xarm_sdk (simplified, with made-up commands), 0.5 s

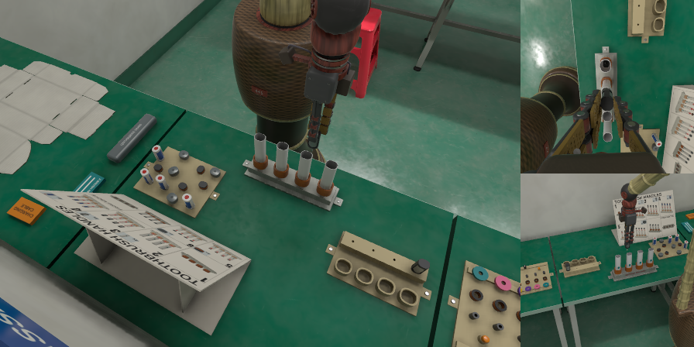R 440 291 259, 0 1 -100, 100 7 0, 19. Base. Camera 895 423 787, -47 -29 -84, -50 86 -2
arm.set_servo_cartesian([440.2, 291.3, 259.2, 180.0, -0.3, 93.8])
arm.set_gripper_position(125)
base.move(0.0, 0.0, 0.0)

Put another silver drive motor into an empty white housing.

arm.set_servo_cartesian([438.2, 280.7, 219.9, 180.1, 0.1, 93.8])
arm.set_gripper_position(56)
base.move(0.1, 0.1, 0.0)
